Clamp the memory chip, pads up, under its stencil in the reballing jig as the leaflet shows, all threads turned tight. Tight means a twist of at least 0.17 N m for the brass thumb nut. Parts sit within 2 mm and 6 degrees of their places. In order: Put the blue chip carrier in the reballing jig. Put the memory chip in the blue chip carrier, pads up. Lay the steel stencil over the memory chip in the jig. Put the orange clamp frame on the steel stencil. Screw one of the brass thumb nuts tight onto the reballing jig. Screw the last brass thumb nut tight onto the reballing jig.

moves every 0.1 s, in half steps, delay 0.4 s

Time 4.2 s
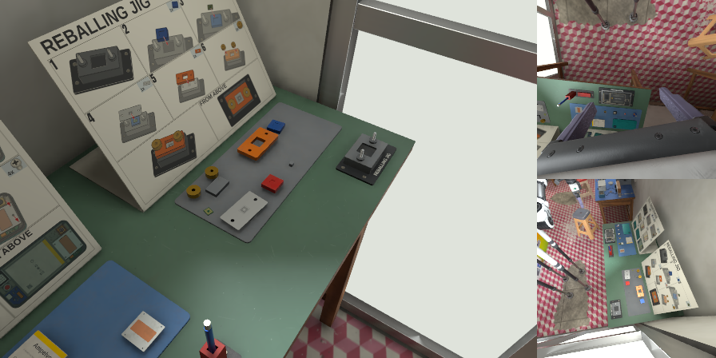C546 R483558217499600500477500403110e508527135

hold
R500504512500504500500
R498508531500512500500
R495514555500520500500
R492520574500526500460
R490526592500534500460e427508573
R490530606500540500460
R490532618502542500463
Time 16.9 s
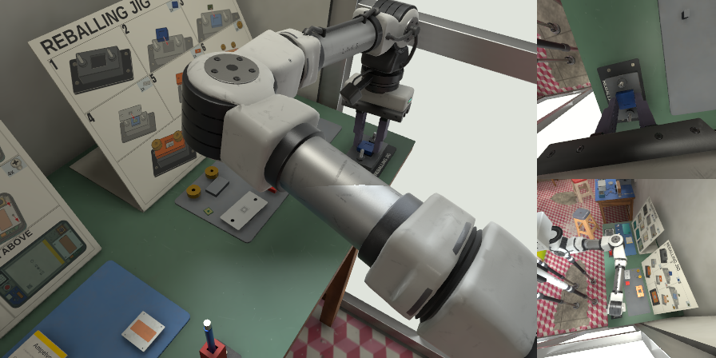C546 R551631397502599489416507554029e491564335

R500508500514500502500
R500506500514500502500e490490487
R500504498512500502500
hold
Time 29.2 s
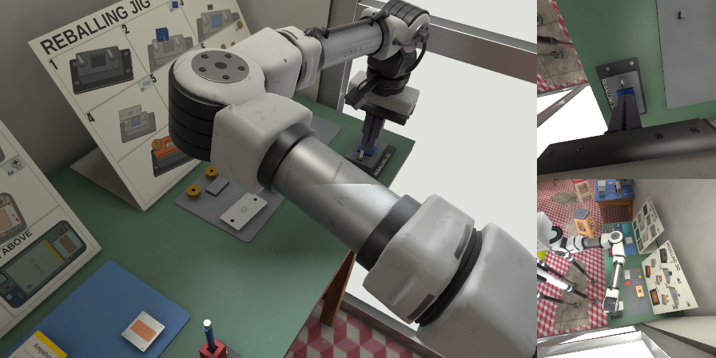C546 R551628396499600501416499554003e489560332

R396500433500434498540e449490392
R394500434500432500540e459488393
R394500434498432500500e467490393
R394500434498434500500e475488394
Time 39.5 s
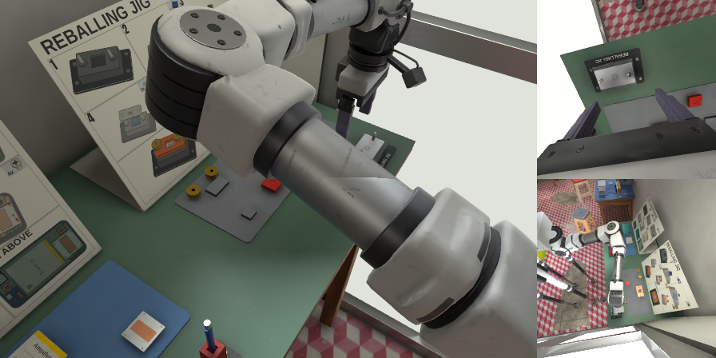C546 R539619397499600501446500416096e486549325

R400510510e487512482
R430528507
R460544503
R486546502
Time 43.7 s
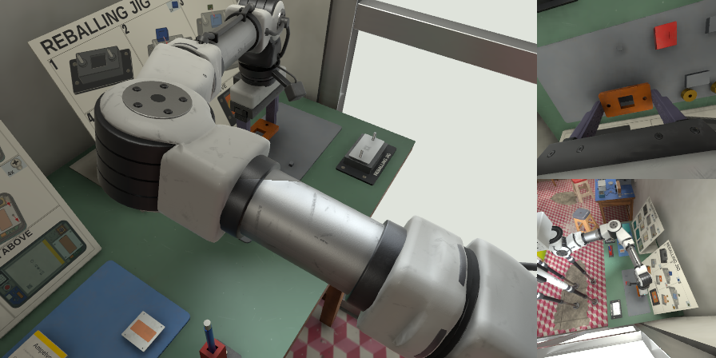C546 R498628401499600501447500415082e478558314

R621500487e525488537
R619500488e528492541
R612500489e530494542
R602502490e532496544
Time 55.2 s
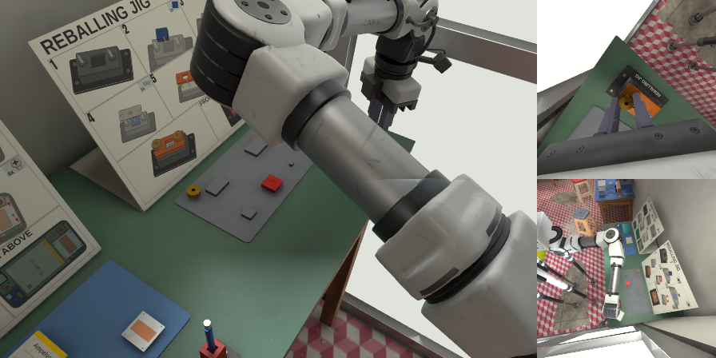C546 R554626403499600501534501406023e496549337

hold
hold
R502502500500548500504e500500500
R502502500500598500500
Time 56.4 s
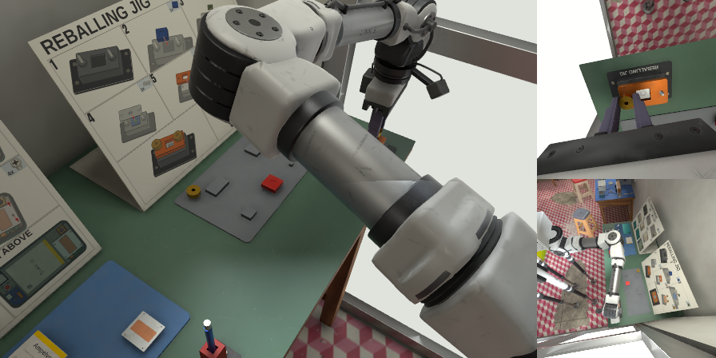C546 R554628403499600501440501420023e495554337

R499502496498626502500
R499504496498626502500e500510502
R499504496498624502500
R497504496498618502510e500508502
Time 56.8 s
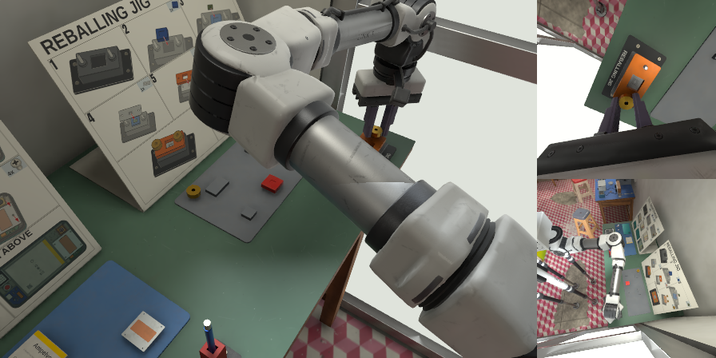C546 R555628403500600501400500497023e494557337

R497504496500578500508
R498504498500526500500
R498504498498460500500
R498504498498408500500e502490500
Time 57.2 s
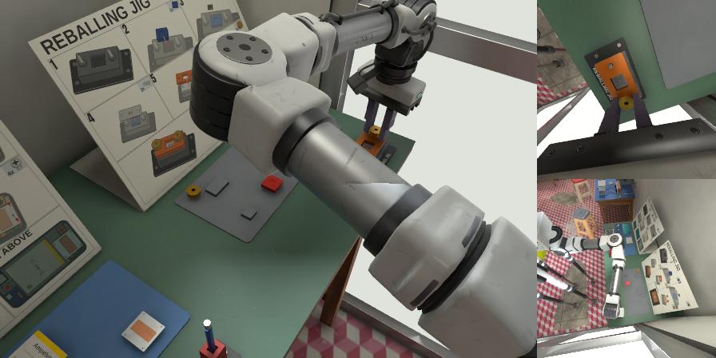C546 R555628403500600501435499576023e494560337

R500500500500380500500
R500498500500376500500e504484501
R500498500500376500500
R500500500500376500500e504486501
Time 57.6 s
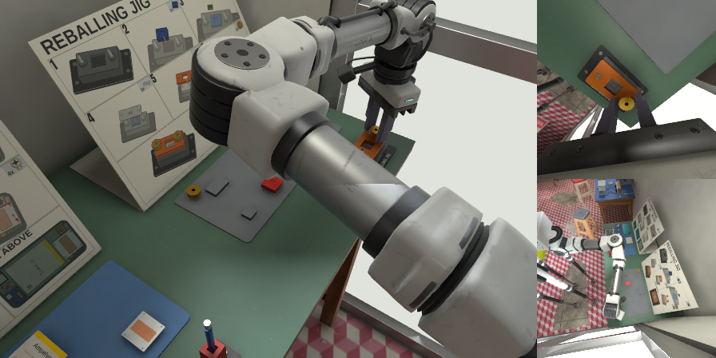C546 R555629403500600501453499588033e493561337

R500500500500376500500
R500500500500376500500e504482499
R500500500500376500500
R500500500500376500500e504482499
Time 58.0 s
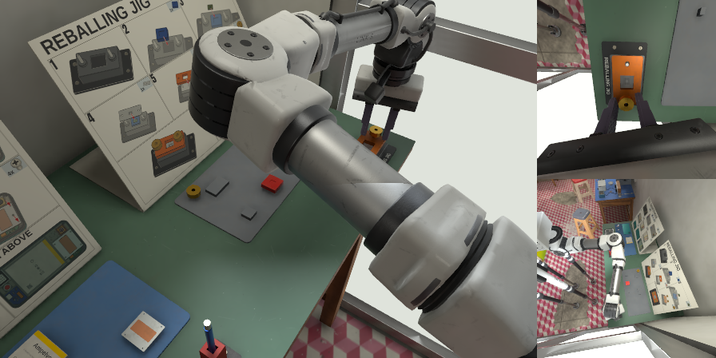C546 R554628403499600501402499521031e494558337

R500500500500376498500
R500498500500374498500e504478497
R500500500500374500500
R500500500500384500487e508478501
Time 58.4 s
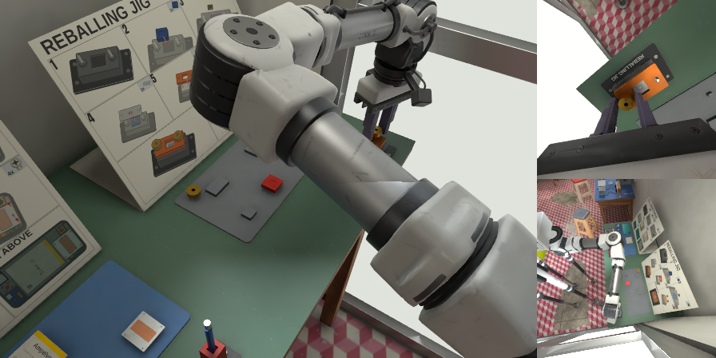C546 R555629403499600501422500437031e495555337

R500500500500424500500
R500500500500476500500
R500500500500542500500
R500500500500594500500e494516499
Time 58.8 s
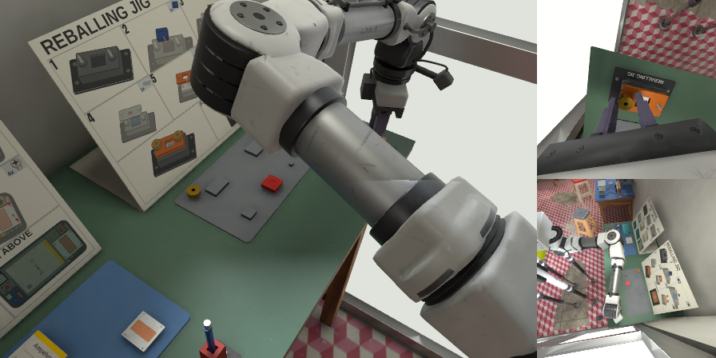C546 R554629403499600500501500400031e496551337

R500500498500620500500
R500500498500624500500e494516499
R500500498500624500492
R500500498500624502500e496514501
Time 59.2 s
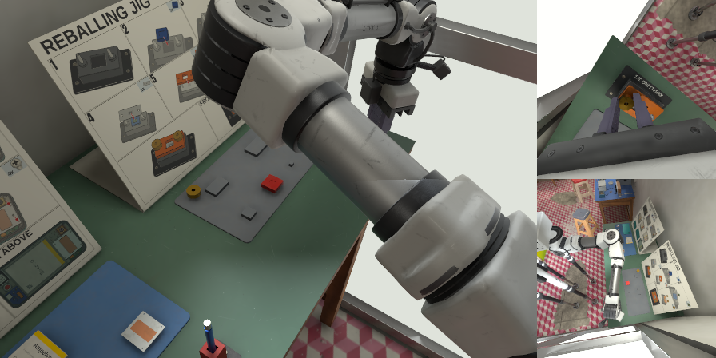C546 R555629403499600501522501402024e496550337

R500500498500624500504
R500500498500624500500e498510500
R500500498500624502500
R500500498500624502500e498512500
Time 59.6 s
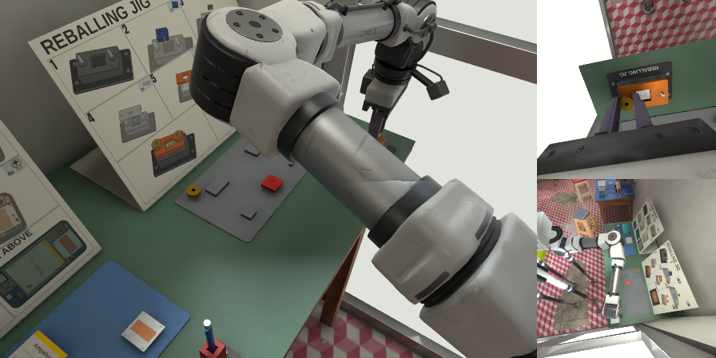C546 R555629403499600501439500421023e495554337

R500500498500624502500
R500500498500624502500e500508502
R500500498500626502500
R500500498500618502510e500508502
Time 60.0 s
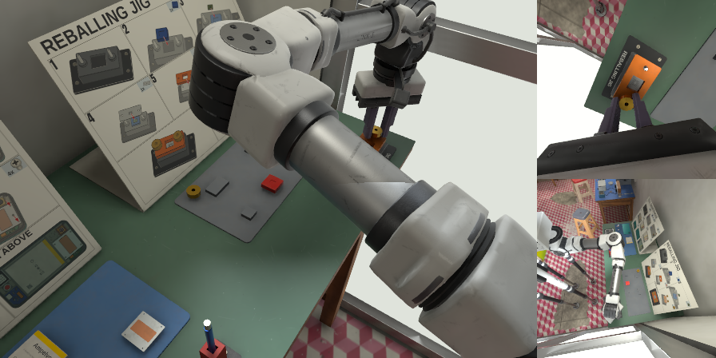C546 R555629403500600501400500497023e494557337

R500500498500578502508
R500500500500532500500
hold
R500500500500500500500
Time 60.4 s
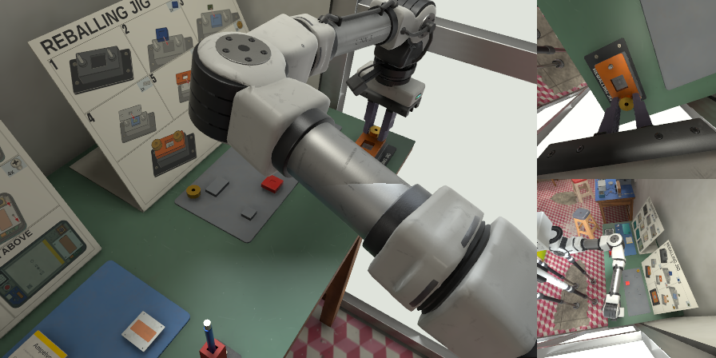C546 R555629403500600501435499576023e493560337

R500500500
hold
hold
hold
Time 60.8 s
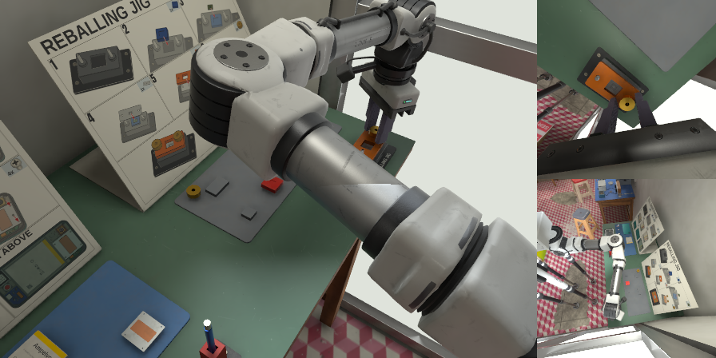C546 R555629402500600501465499594031e493561337

R500500500500450500500e502496502
R500500500500402500500e502488500
R500500500500378500500
R500500500500376498500e502488500
R500500500500376498500
R500500500500376500500e504486501
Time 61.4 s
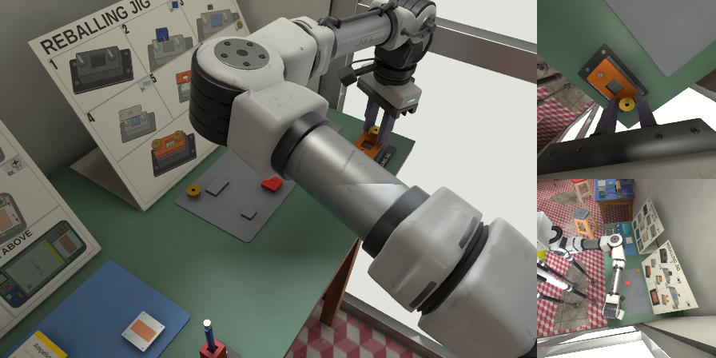C546 R555629402499600501445499583031e493561337

R500500500500376500500e506484503
R500500500500376500500
R500500500500376498500e504484499
R500500500500376498500
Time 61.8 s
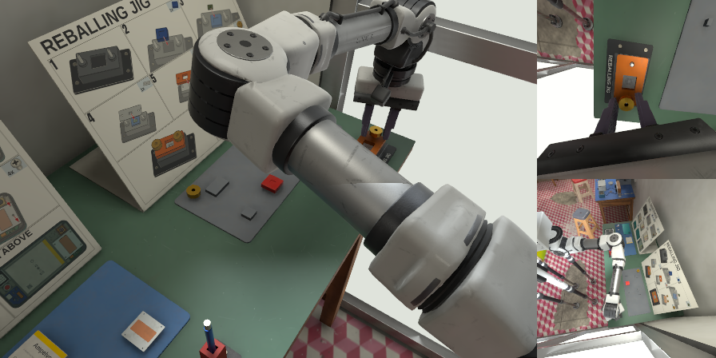C546 R555629402500600501401499510031e494558337

R500500500500376500500e506482501
R500500500500376500500
R500500500500376500500e506482501
R500500500500382500487
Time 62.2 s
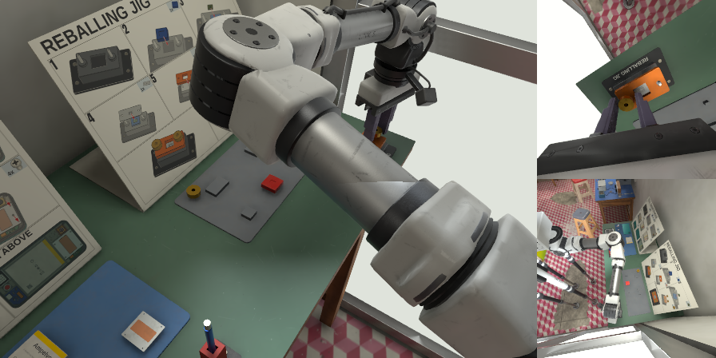C546 R555629402499600501430500429031e495555337

R500498500500422500500e504486499
R500500500500476500500
R500500500500542500500e498502498
R500502498500594500500
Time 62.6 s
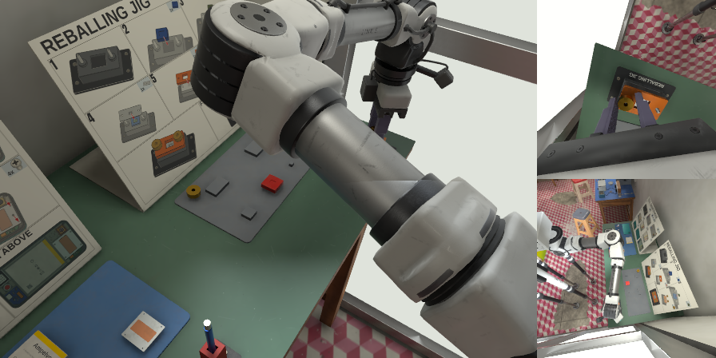C546 R555629402499600500511501401031e496552337

R500502498500620500500e494516499
R500502498500624500500
R500502498500624500490e496516501
R500502498498624500500
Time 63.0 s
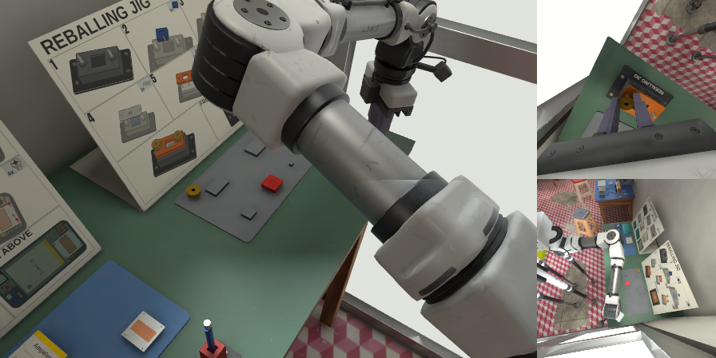C546 R555629403499600501513501401024e496551337

R500502498500626500500e496516501
R500502498500626500500
R500502498500624502500e498512500
R500502498500624502500
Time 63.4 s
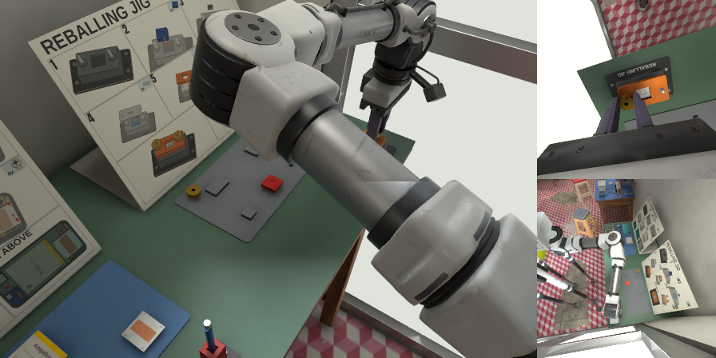C546 R555629403499600501431500427024e495554337

R500502498500626502500e498512500
R500502498498626502500
R498502498500624502500e500508502
R498502498500616502510
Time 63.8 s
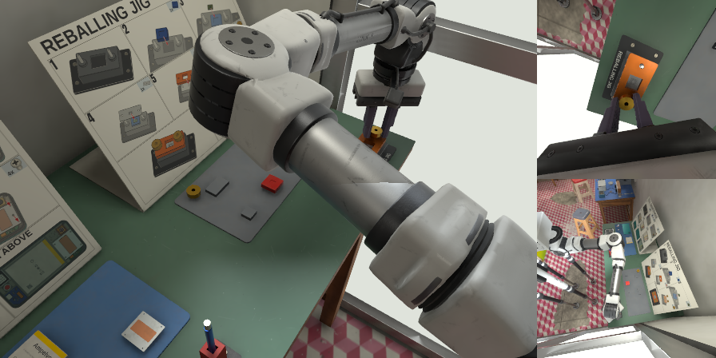C546 R555629403500600501400500508024e494558337

R498502498500578502506
R498502498500526502500
R498502498500458500500e500490498
R500500500500406500500
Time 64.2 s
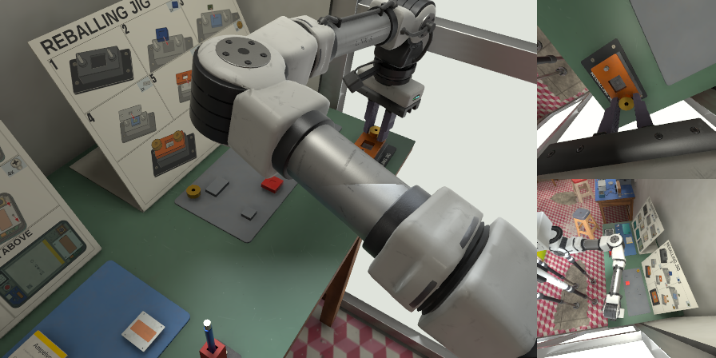C546 R555629403500600501443499582024e494560337

R500498500500382500500e502486500
R502500500500376500500
R500500500500376500500e502488500
R500500500500376500500e504486501
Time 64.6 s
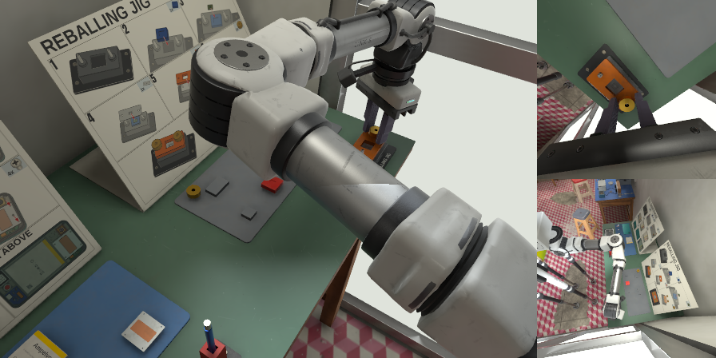C546 R554629402500600501445499583030e493561337

R500500500500376500500e502482498
R500500500500376498500
R500500500500376498500e504482499
R500500500500374500500
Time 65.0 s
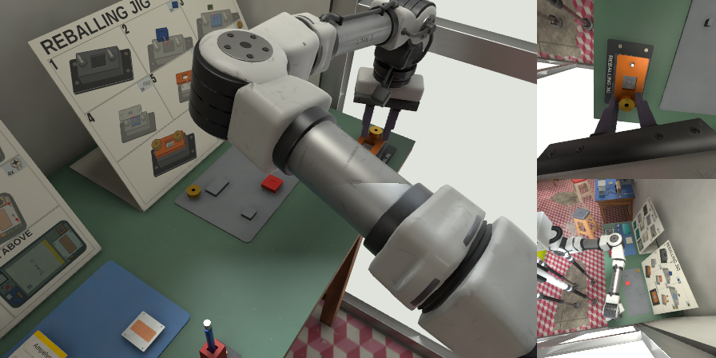C546 R555629402499600501401499510030e494559337

R500500500500376500500
R500500500500376500500e504484499
R500500500500376500500
R500498500500384500488e506478499
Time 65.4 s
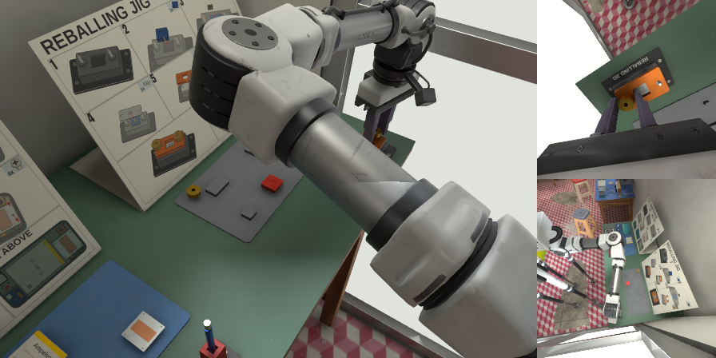C546 R554629402499600501430500429030e494555337

R500500500500424500500
R500500500500466500500
hold
hold
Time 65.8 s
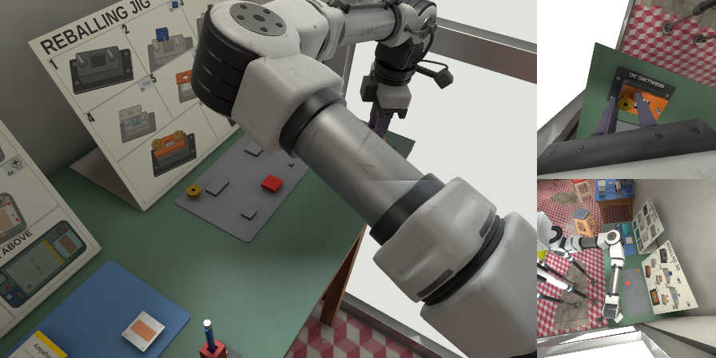C546 R555629402499600500511501401030e496552337

hold
hold
R500500500500550500490
R500500500500600500500e494516499
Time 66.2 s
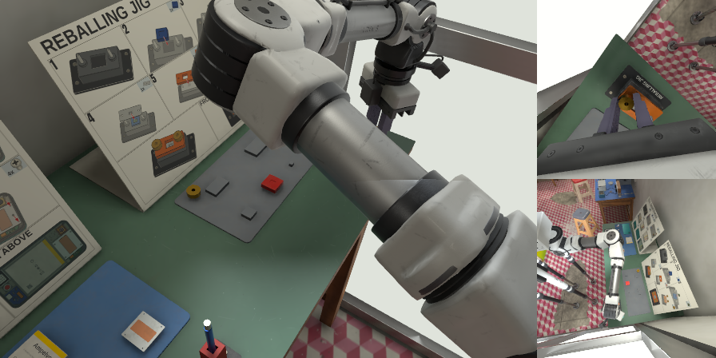C546 R554629403499600501535501406024e496550337

R500500498500624500500
R500500498500618500500e496516501
R500500498500590500500
R500500498500562500500
R500500498500546500500e500500500
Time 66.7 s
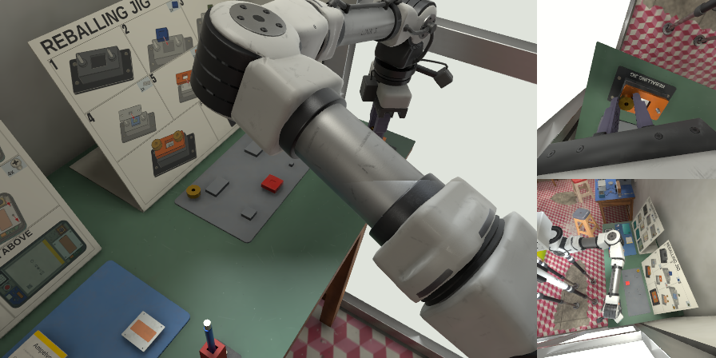C546 R554629403499600501491501400024e496552337

R500500498500542500500
R500500498500540500500
R500500498500546500500
R500500498500574500500e498508500
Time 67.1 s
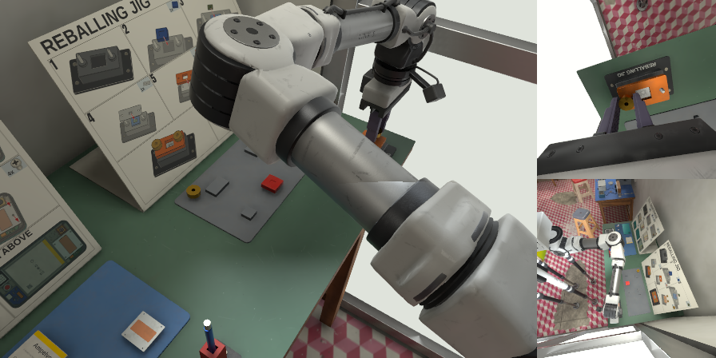C546 R555629403499600501436500423024e495555337

R500500498500604500500
R500500498500620500500e498510500
R500500498500624502500
R500500498500624502500e498512500
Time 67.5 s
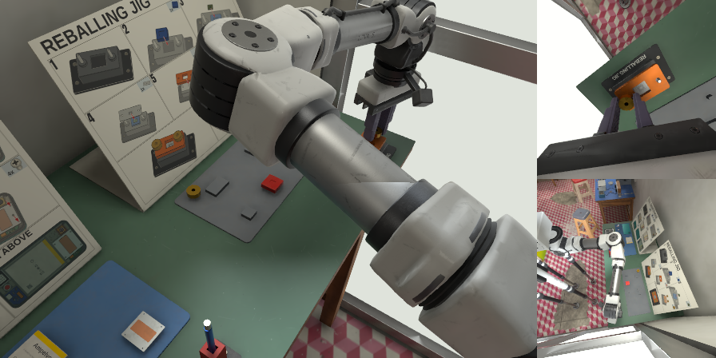C546 R555629403499600501414500448024e494556337

R499500496500618502500
R497500496500592502500e498504498
R498500498498562502500
R498500498498544502500
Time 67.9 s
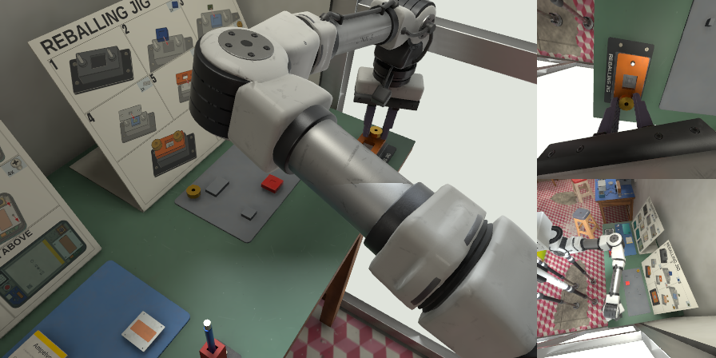C546 R555629403500600501405499530024e494558337

R498500498500540500500
R498500498500540500500
R498500498500538500510e500498500
R498500498500526502506
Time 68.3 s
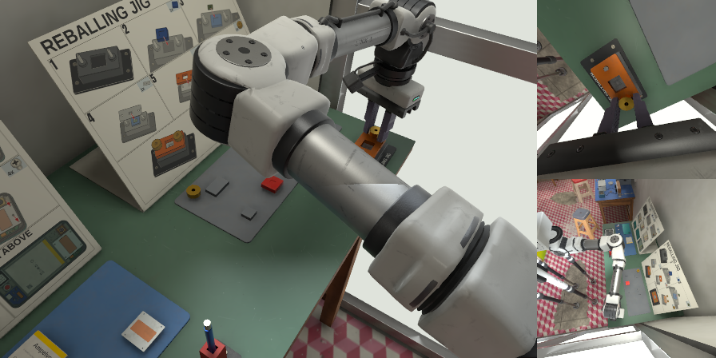C546 R555629403499600501438499579024e494560337

R498500498500504502500
R498500498500454500500
R498500498500406500500e500492498
R500500500500382500500
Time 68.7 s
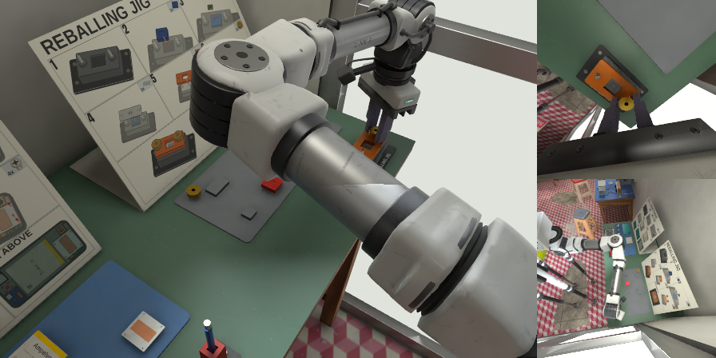C546 R555629403500600501462499593024e493561337

R502500500500376500500e504486501
R502500500500376500500
R500500500500376500500e504484501
R500500500500376498500
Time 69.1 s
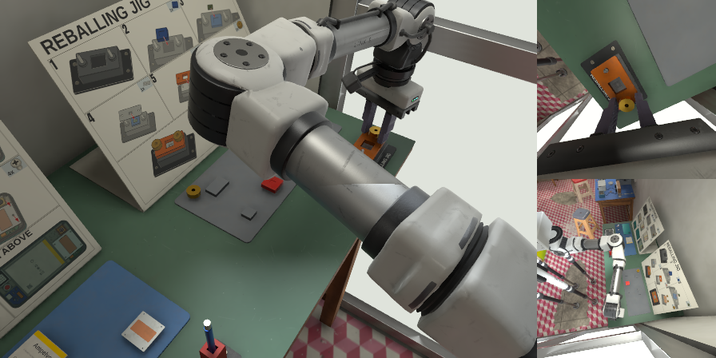C546 R554629402499600501428499569030e493561337

R500500500500376498500e504486501
R500500500500376498500
R500500500500376500500e506480501
R498500500500374500500
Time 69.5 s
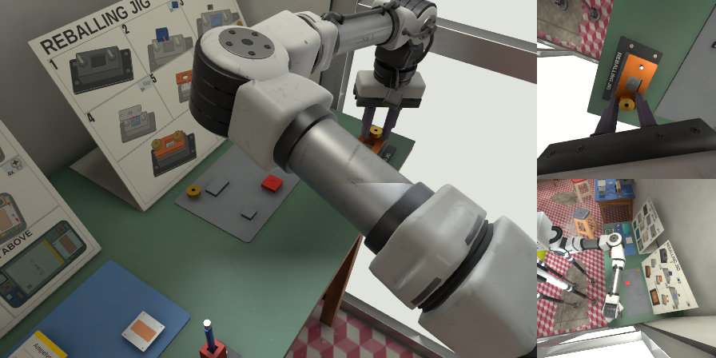C546 R555629402499600501401499488030e494558337

R500500500500376500500e506482501
R500500500500376500500
R500500500500384500488e506480499
R500500500500422500500
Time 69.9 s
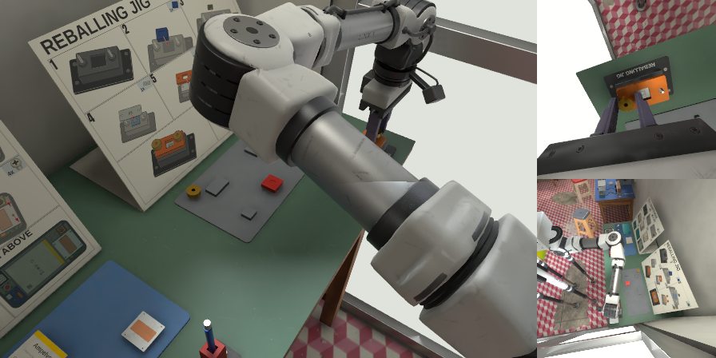C546 R555629402499600501447500415030e495555337

R500498500500474500500
R500500498500542500500
R500500500500594500500e494514499
R500500498500620500500
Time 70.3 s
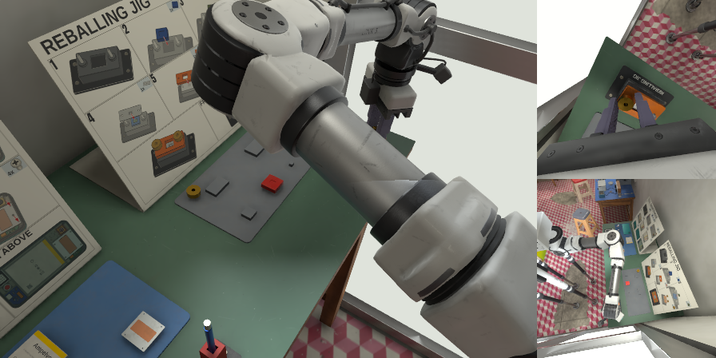C546 R554629403499600501528501404030e496552337

R500500498500626500490e494516499
R500500498500626500500
R500500498498624500500e496512499
R500500498498624500500
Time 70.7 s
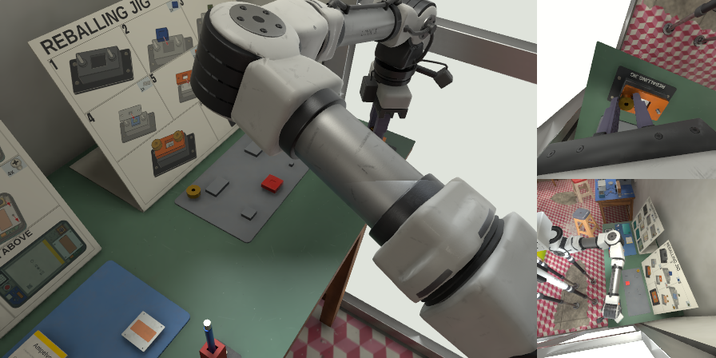C546 R554629403499600501491501400024e496552337

R500500498500626502500e498512500
R500500498500626502500
R500500498498624502500e498510500
R499500496498624502500
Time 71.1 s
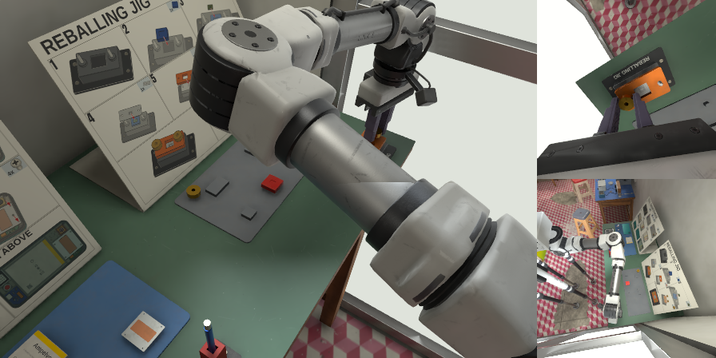C546 R555629403500600501417500444024e494556337

R499500496498626502500e500508502
R497500496500626502500
R498500498500616502510e498504498
R498500498500576500506
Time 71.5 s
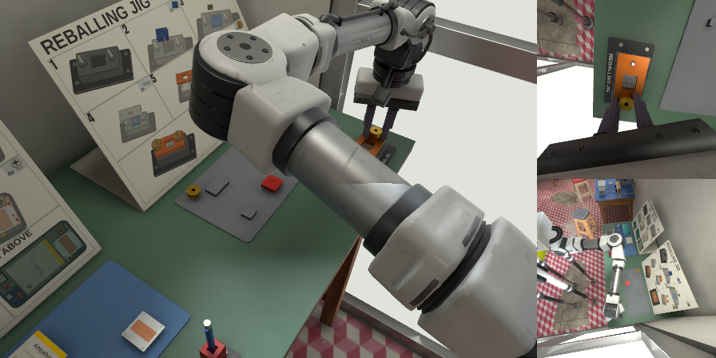C546 R555629403500600501405499530024e494559337

R498498498498534502500
hold
R502500500
hold
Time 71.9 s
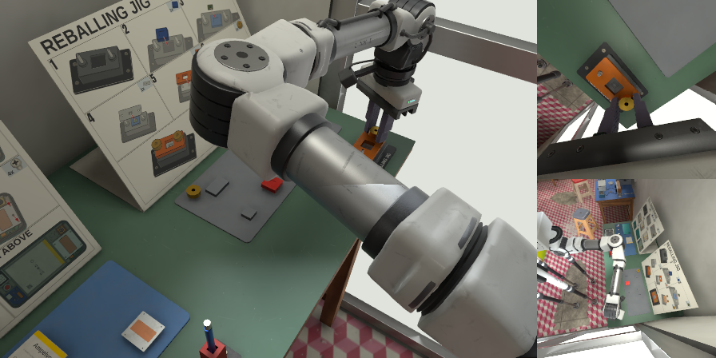C546 R555629403500600501458499591026e493561337

hold
hold
hold
R500500500500450500500
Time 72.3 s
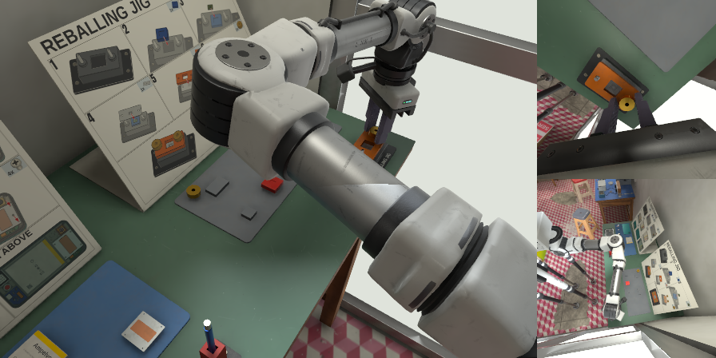C546 R555629402499600500465499594030e494561337

R500500500502402498500e500490498
R500500500502378498500
R500498500500376500500e502486500
R500500500498376500500
R500500500500376500500e504486501
R500502500500376500500
